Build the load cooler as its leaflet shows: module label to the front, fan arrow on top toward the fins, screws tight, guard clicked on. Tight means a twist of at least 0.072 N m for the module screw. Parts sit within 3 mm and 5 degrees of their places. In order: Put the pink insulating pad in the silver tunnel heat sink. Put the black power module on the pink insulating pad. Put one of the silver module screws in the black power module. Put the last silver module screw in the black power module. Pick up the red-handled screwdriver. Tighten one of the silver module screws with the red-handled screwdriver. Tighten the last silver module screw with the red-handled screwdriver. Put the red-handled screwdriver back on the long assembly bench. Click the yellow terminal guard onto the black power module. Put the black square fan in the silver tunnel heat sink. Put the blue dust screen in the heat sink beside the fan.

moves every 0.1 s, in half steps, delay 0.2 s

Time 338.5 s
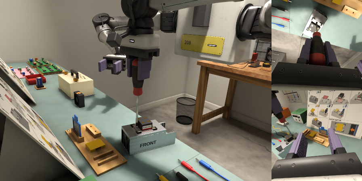C520 R473543432468505405405500532052e455507542 L502537378500600500446500584029e573479341

L500502500500608500500
L500502500500608500500
L500502500500610500500e498510499
L500502500500610500500
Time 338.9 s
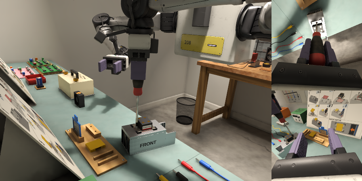C520 R473543431468505405405500532052e455507542 L502537378500600500523500597029e573482340

L500502500500608500500
L500502500500608500500e498510499
L500502500500610500500
L500502500500610500500
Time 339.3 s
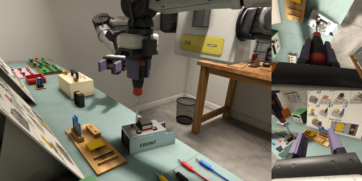C520 R473543432468505405405500532052e455507542 L502537378500600500586500551029e573484340

L500502500500608500500e502510497
L500502500500608500500
L500502500500610500500e501506498
L500502500502610501500
